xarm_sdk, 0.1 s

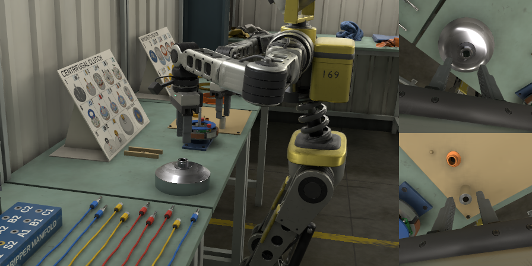R 295 -178 54, 0 0 -100, -34 -94 0, 38. L 283 340 136, 1 0 -100, 54 -84 0, 46. Base. Camera -89 1574 560, 25 -92 -31, -96 -27 3
right.set_servo_cartesian([295.1, -177.7, 54.3, -179.8, 0.0, -19.8])
right.set_gripper_position(296)
left.set_servo_cartesian([283.1, 339.9, 136.1, 180.0, -0.3, 32.7])
left.set_gripper_position(355)
base.move(0.0, 0.0, 0.0)

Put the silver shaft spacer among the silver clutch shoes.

right.set_servo_cartesian([295.1, -177.7, 45.3, -179.7, 0.0, -19.8])
